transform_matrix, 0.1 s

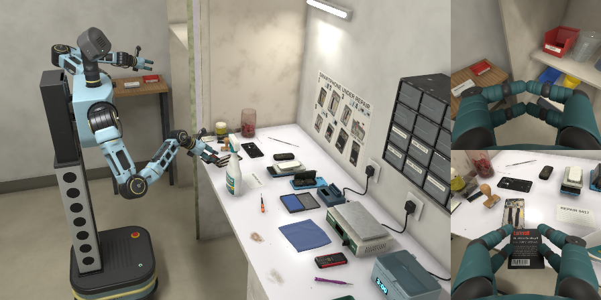R 528 -124 104, 73 24 -64, 31 -95 0, 36, tips 19 -26 131, 19 26 131, -19 29 131, -19 -28 131. L 356 602 320, 70 59 -41, 64 -76 0, 0, tips 19 6 108, 19 -7 108, -19 -6 108, -19 7 108. Base. Camera 105 -1734 1087, 25 83 -50, 96 -29 0
right matrix: 0.606 0.313 0.731 0.528 0.200 -0.950 0.241 -0.124 0.769 0.001 -0.639 0.104; gripper: 0.036; thumb: 0.019 -0.026 0.131; index: 0.019 0.026 0.131; middle: -0.019 0.029 0.131; ring: -0.019 -0.028 0.131
left matrix: 0.314 0.644 0.697 0.356 0.264 -0.765 0.588 0.602 0.912 0.000 -0.410 0.320; gripper: 0.000; thumb: 0.019 0.006 0.108; index: 0.019 -0.007 0.108; middle: -0.019 -0.006 0.108; ring: -0.019 0.007 0.108
base: 0.000 0.000 0.000

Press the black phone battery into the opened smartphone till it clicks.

right matrix: 0.603 0.321 0.731 0.585 0.204 -0.947 0.248 -0.068 0.772 -0.001 -0.636 0.088; index: 0.019 0.026 0.132; middle: -0.019 0.013 0.127; ring: -0.019 -0.013 0.127
left matrix: 0.313 0.644 0.699 0.356 0.264 -0.765 0.587 0.602 0.912 0.001 -0.409 0.319; index: 0.019 -0.005 0.107; middle: -0.019 -0.005 0.107; ring: -0.019 0.006 0.107
